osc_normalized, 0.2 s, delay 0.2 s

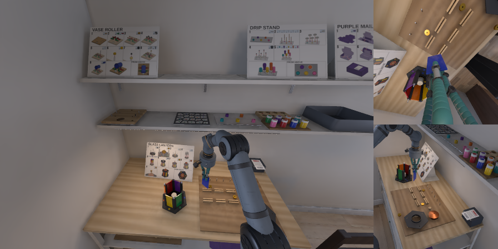R 615 76 210, 0 0 -100, -24 -97 0, 9. Base. Camera 32 174 918, 88 5 -47, 5 -100 0

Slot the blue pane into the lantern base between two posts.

[-0.041, 0.261, 0.092, 0.004, -0.002, -0.243, 1.00, 0.000, 0.000, 0.000]
